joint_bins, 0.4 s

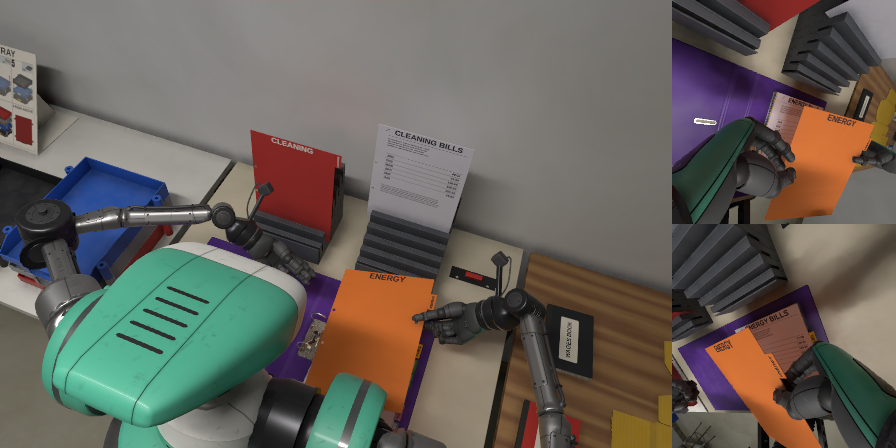R joints 27 83 -20 107 125 -80 76, 402 -252 176, -34 92 -20, 33 -9 -94, 0, tips 15 41 124, 17 52 125, 5 49 124, -9 40 58, -20 37 55. L joints 97 60 -97 119 124 -42 92, 407 2 188, -37 -92 -8, -44 10 89, 3, tips 16 -38 124, 24 -57 125, 4 -54 125, -10 -40 62, -20 -37 56. Torso joints 202. Base. Camera -153 -252 1137, 59 20 -78, 35 -94 2

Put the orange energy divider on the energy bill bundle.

152 88 98 77 117 79 137 0 128 128 128 128 128 128 128 128 128 128 128 128 128 128 128 132 173 134 131 154 94 92 18 127 129 128 128 128 128 130 125 128 128 128 131 127 127 129 129 128 128 128
